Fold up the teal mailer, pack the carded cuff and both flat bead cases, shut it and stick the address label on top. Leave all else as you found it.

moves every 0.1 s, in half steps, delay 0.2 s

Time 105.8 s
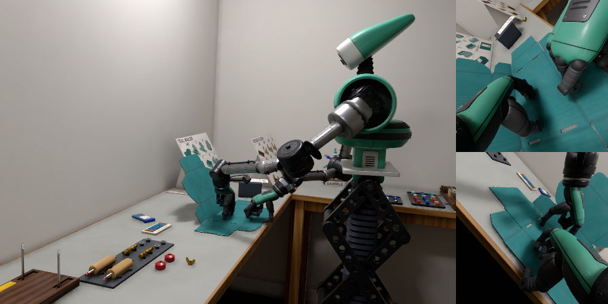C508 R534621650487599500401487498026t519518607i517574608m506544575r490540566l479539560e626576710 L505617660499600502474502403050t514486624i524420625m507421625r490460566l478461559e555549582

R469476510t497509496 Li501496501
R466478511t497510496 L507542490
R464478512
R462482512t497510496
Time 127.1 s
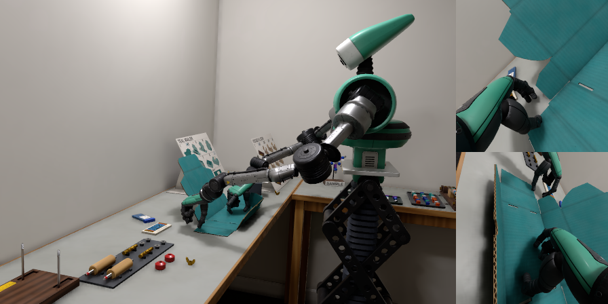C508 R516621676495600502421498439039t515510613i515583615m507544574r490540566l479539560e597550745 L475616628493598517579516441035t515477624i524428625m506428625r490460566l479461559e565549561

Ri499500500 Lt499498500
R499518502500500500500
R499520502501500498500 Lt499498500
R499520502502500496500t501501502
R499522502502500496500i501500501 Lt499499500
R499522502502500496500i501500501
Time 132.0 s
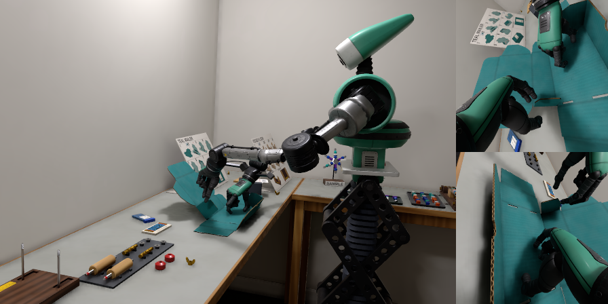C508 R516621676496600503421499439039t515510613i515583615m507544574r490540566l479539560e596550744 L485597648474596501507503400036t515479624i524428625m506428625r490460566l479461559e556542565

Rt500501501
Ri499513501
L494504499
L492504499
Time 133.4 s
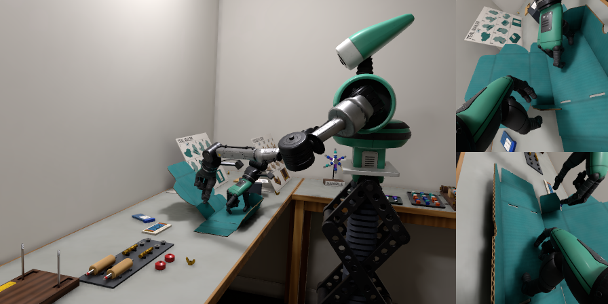C508 R516621676497600504421500439039t515510614i515585615m507544574r490540566l479539560e596550744 L483599647489599501502501400036t515479624i524428625m506428625r490460566l479461559e551541575

L509530491497508472500t500495500i500505500m500505500
L516530488498504486500t500496500i500505500m500504500
L517526490t500496500i500505500m500505500
Rt501500501 L510516493500500500500t500496500i500505500m500505500
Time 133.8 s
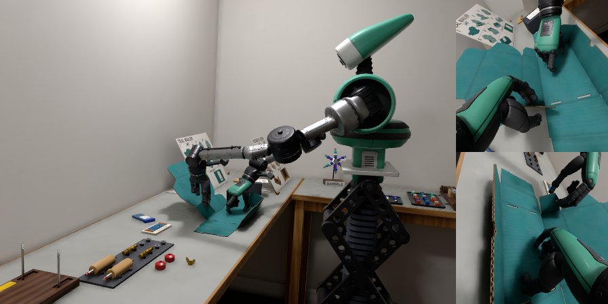C508 R516621676496600503421499438039t515510614i515584615m507544574r490540566l479539560e596550744 L485604646513599499494500400026t515474624i524434625m506433625r490460566l479461559e547539587

Ri500509502 Lt500496500i500505500m500505500
L496502500t500496500i500506500m500505500
Lt500496500i500506500m500505500
Lt500495500i500506500m500505500
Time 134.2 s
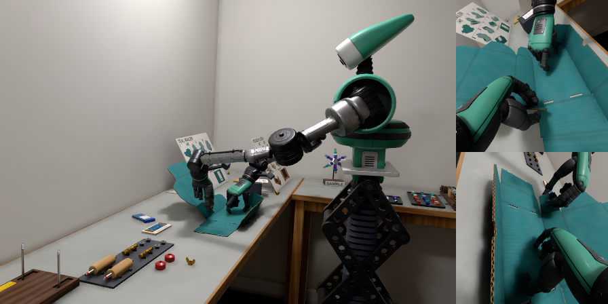C508 R516621676496600503421499439038t515510614i515584615m507544574r490540566l479539560e596550744 L487606645513599499493500400014t515469624i524440626m506439625r490460566l479461559e548540586

Lt500500499i500506500m500499500
Lt501494498i499503499m500503498
Lt501487495i498504497m500507496r500500497l500500498
Lt502481493i498506496m499511495
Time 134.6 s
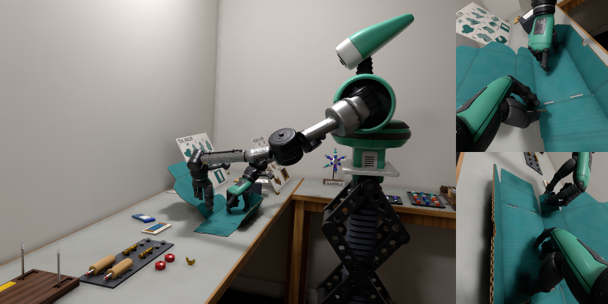C508 R516621676497600503421499439038t515511614i515584615m507544574r490540566l479539560e596550744 L487606645513599499493500400008t515467624i524447626m506440626r490460566l479461559e548540586

Rt500499500 Lt502483494m499512495r500500497l501500497
Li499505498m499513494r500500497
Ri499509501 Lt503486495r500500497l501499498
Lr500500497l500500498
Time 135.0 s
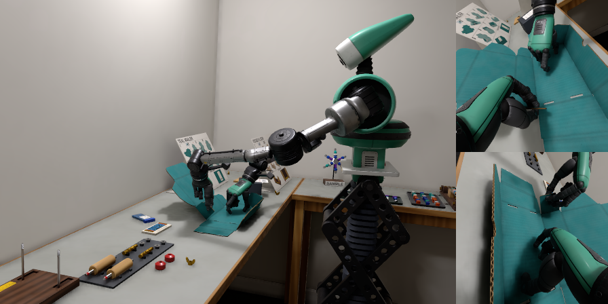C508 R516621676497600503421499439038t515511614i515584615m507544574r490540566l479539560e596550744 L487606646513599500493501400002t515462623i523450623m507440626r490460563l479461557e548540586

Lr500500497l500500498
Rt500499500 L499504497501496503500
L507508499505490509500r500499497l500499498e518510451
L515510500509482515500
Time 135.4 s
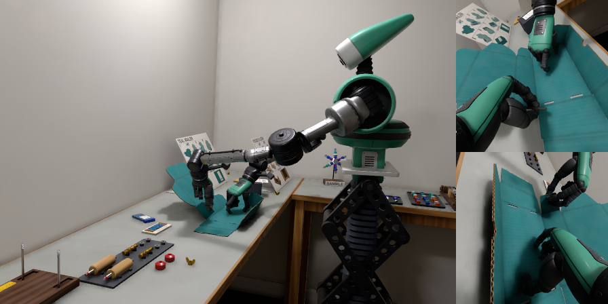C508 R516621676497600503421500439038t515511614i515584615m507544574r490540566l479539560e596550744 L487606646513599500493501400002t515462623i522450624m507440625r490460559l479460554e548541585

Ri500508502 L523512503512478518500
L524514504513476521500r499499499l500499499
Rt500499501 L523514508514476524500
L519516511512476523500
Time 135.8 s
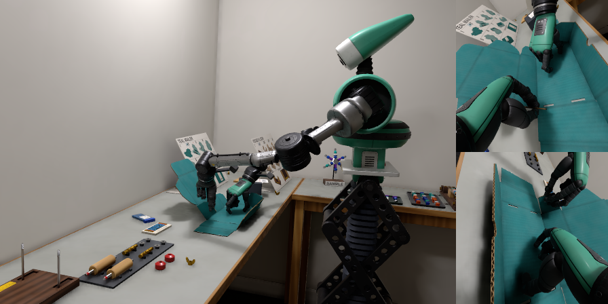C508 R516621676497600503421499439039t515510614i515584614m507544574r490540566l479539560e596550744 L490607647501600507505507400001t514462623i522451623m507442625r491459557l479459552e556544570

L517518516512476523500r500498499l500499499
L516520518510476522500
Ri500507503 L515522520509474524500
L514524522508476521500
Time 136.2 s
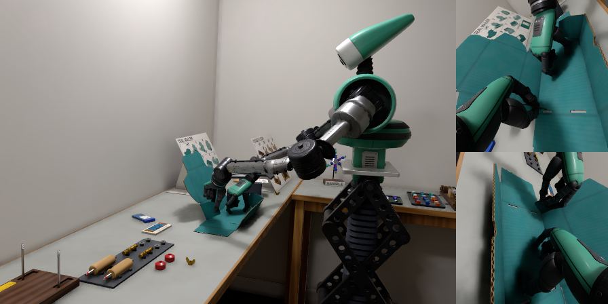C508 R516621676497600504421500439038t515511614i515584615m507544574r490540566l479539560e596550744 L494608649483598514520518404000t515461623i522451623m507443624r490457556l478458551e564547561

L512524523509480519500
L508524517507484514500t503488496i499507497m499508497
L507526510504486511500
L503522503502490505500
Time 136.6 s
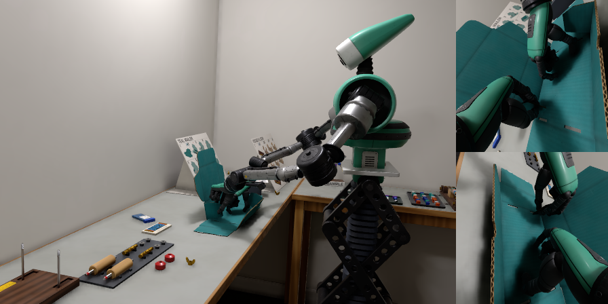C508 R516621676497600503421499439039t515510614i515583615m507544574r490540566l479539560e596550744 L497611653467593516532527409000t515461622i523449624m506445623r490457556l478458551e570553560

L499516502i497509496m499505498
hold
Ri500507502
hold
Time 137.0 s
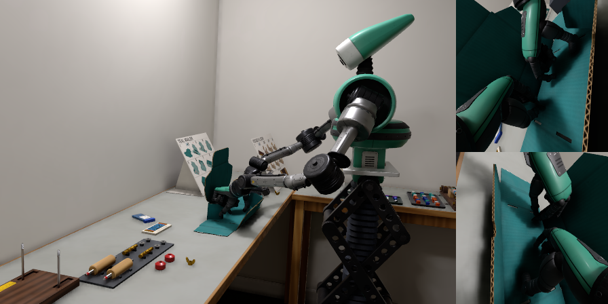C508 R516621676496600503421499439039t515510614i515583615m507544574r490540566l479539560e596550744 L498613654462591515536529411000t515461622i522449624m505446623r490457556l478458551e574556561

L496512500
L496520500
L496528498
Ri500507501 L496532498
R501522503 L496534498t502486495i499506498
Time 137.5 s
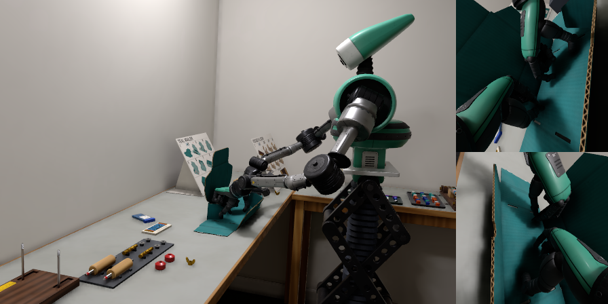C508 R516621676496600503421499439038t515511614i515584615m507544574r490540566l479539560e596550744 L497614654462591515536530412000t515461622i522449624m505446623r490457556l478458551e574557561

L496536498
R499522502t500498500
Ri501505502
R499524502
Rt500497500
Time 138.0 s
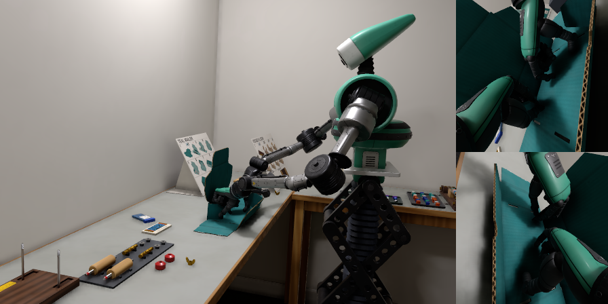C508 R516621676496600504421499439039t515511614i515584615m507544574r490540566l479539560e596550744 L497614654461591516536531412000t515460622i522449625m505446623r490456556l478458551e574557561

Ri501505502
Re502510490
Rt501499501i501504502e517528481 L496538498
R500524500e529544469
Ri501504502e535552461 L496538498498500495500
Re537552457
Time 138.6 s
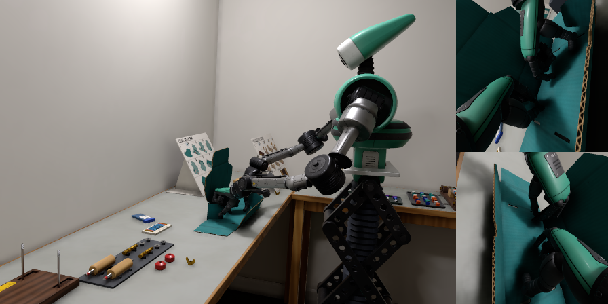C508 R516621676496600504421499439040t514510614i515584615m507544574r490540566l479539560e599555742 L497614654460590516535531412000t515460622i522449625m505446623r490456556l478458551e574557561

R502524501502498495500e536550453
Re535546446
Ri501503502e534542439
R501524498i502503502e531540435
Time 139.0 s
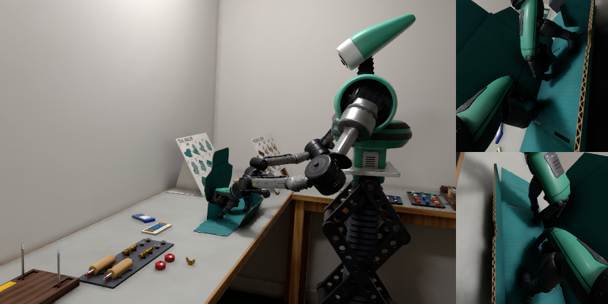C508 R516621676496600504421499439039t515510614i515584615m507544574r490540566l479539560e606564733 L497614654460590516535531412000t515460622i522449625m505446623r490456556l478458551e574557561

Re529536430
R503526499t502500500e523528438
Ri502502502e513514462
hold
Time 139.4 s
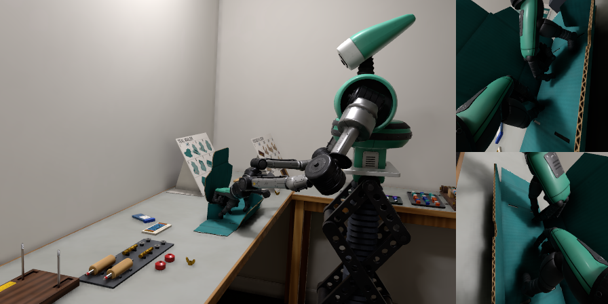C508 R516621676496600504421499439040t515510614i515584615m507544574r490540566l479539560e612571721 L497614654460590516535531412000t515460622i522449625m505446623r490456556l478458551e574557561

hold
R500506500t502500501e492496512 L498536499
R500484500501500492500i502501502e487490525
R495456502t500501500e485488524
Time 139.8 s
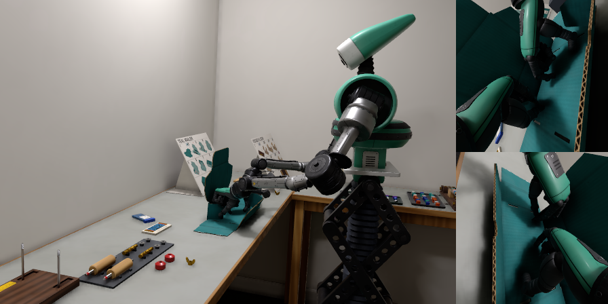C508 R516620676496600504421500439040t516510614i515586616m507544574r490540566l479539560e613571720 L497614654460590516535531412000t515460622i522449625m505446623r490456556l478458551e575557561

R490430502499500497500i500498500 L499536497497500492500
R489410504t499500499i499498498
R490400502499502502500t499500500
R490410509495514511500i499499499
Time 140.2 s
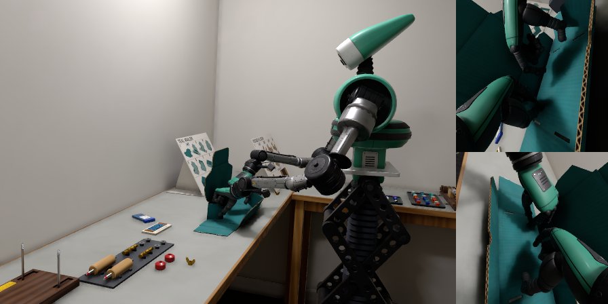C508 R516607676498600504421501439039t516511614i516584616m507544574r490540566l479539560e610569724 L497614654461591516535531412000t515460622i522449625m505446623r490456556l478458551e574557561

R490436517489526519500
R491464525486536527500
R490482528485540533500 L498536499
R490492526484542537500
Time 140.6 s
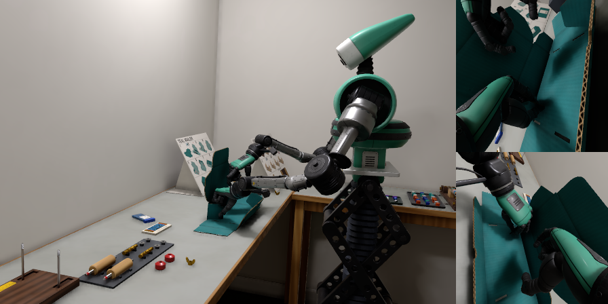C508 R515592679486599499413487453038t515511614i515583615m507544574r490540566l479539560e615570726 L497614654461591516535531412000t515460622i522449625m505446623r490456556l478458551e574557561

R490496526484542537500
R482498529485540533500
R472500533488536527500e538510469
R455504532492522518500e499502493
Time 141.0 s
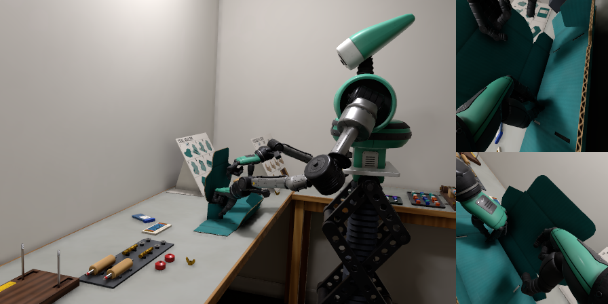C508 R513589685461592496410461482038t515511614i515583615m507544574r491540566l479539560e630575719 L497614654461591515535531412000t515460622i522449625m505446623r490456556l478458551e574557561

R440508530
R438510531
R449508530
R492504523
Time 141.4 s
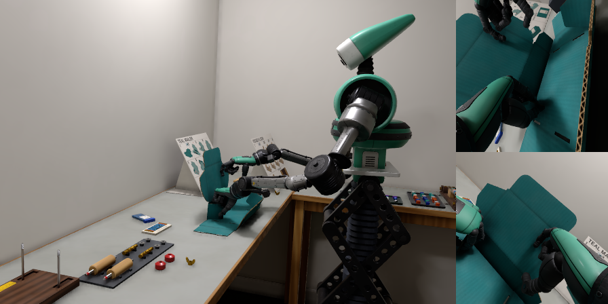C508 R503590691453588497412453493038t515511614i515583615m507544574r491540566l479539560e626575719 L497614654461591516535531412000t515460622i522449625m505446623r490456556l478458551e574557561

R537500514e543504502
R569496513501496498500i499501500
R577496519501490494500
R567502536505474485500
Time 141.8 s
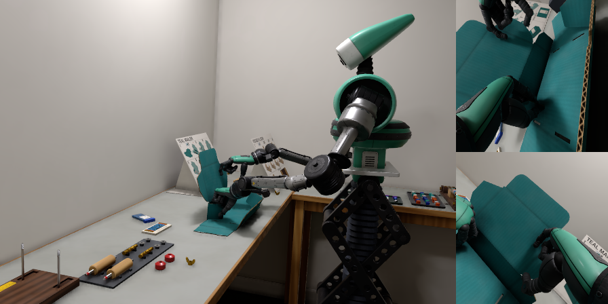C508 R509589695453588497412453492038t515511614i515583615m507544574r491540566l479539560e632575722 L497614654461591516535531412000t515460622i522448625m505446623r490456556l478458551e574557561

R554508555508460477500
R545510566510450474500
R544512568509448471500i501500500
R543510570508448468500
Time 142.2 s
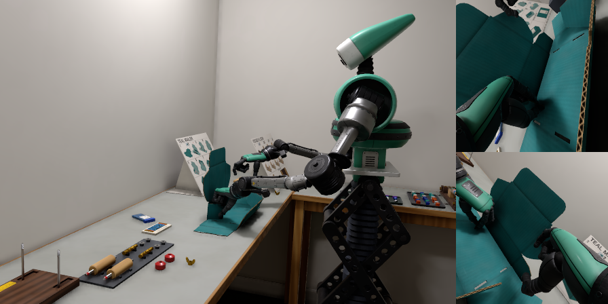C508 R522590703466593491412465468038t515511614i514583615m507544574r491540566l479539560e637563747 L497614654461591516535531412000t515460622i522448625m505446624r490456555l478458551e574557561

R536514571506454468500
R512524567497474463500
R482536560490500458500
R455546548486520459500
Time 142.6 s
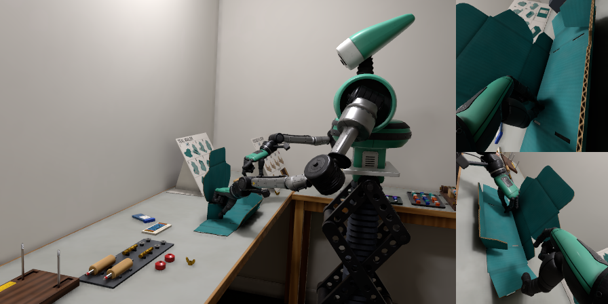C508 R531593717490599488420484442038t515511614i515583615m507544574r491540566l479539560e633547763 L497614654461591516535531412000t515460622i522448625m505446624r490456556l478458551e574557561

R437550538487530461500
R427554522490526474500
R423552510495514487500
R446536502500506496500
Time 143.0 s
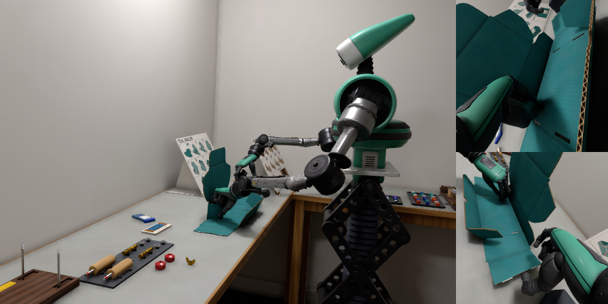C508 R522602724512597478410501456038t515511614i515583615m507544574r491540566l479539560e619551757 L497614654461591516535531412000t515460622i522448625m505446624r490456555l478458551e574557561

hold
hold
hold
R493504501
